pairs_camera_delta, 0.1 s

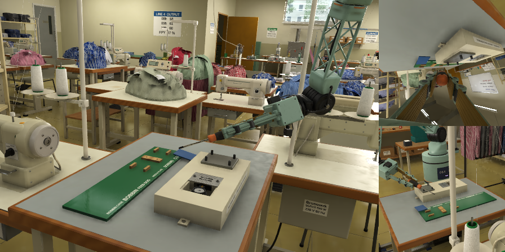R 129 20 1013, -93 33 -13, 13 -4 -99, 32. Base. Camera 417, 5 -96 -28

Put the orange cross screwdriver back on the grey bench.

position x=+20 y=+14 z=+49 rotation rx=+8.0 ry=+6.5 rz=+7.8 grip=-32 | base forward=+0 left=+0 turn_left=+0.0
